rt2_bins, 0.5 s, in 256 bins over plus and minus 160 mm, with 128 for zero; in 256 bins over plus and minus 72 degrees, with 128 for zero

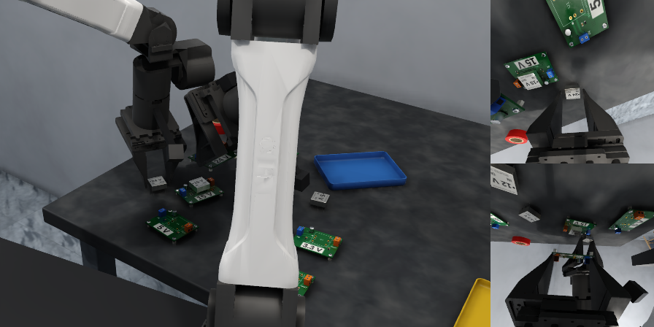R 446 -83 84, 23 73 -64, -95 31 1, 64. L 430 17 21, 13 16 -98, -76 65 0, 38. Camera -272 -418 520, 81 32 -49, 39 -92 4

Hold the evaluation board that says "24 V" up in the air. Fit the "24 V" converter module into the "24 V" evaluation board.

0 128 128 128 128 128 128 72 128 128 129 122 133 128 125
